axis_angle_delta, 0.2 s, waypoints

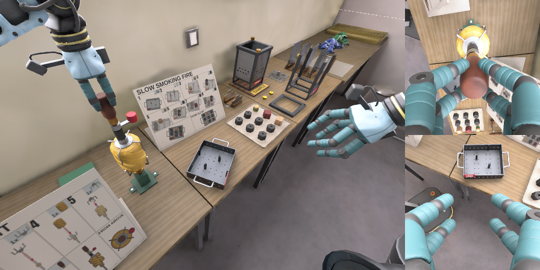R 347 -364 369, 34 48 -81, 82 -58 0, 45, tips 19 -31 131, 19 31 131, -19 31 131, -19 -31 131. L 539 149 428, 0 1 -100, 92 39 1, 9, tips 20 14 130, 19 -11 130, -19 -10 130, -19 13 130. Base. Head -13 47. Camera 131 -19 690, 67 -15 -73, -22 -98 0

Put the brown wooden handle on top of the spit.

right position: 0.0 0.0 0.0; thumb: 0.0 0.0 0.1; index: 0.0 0.0 0.0; middle: 0.0 0.0 0.0; ring: 0.0 0.0 0.0
left position: 0.0 0.1 -0.1; rotation: 0.00 0.00 -1.00 22.5; gripper: 0.0; thumb: -0.2 -1.3 -0.6; index: 0.3 2.3 -1.3; middle: 0.3 2.0 -1.1; ring: 0.3 -2.1 -1.1
base: 0.0 0.0 0.0
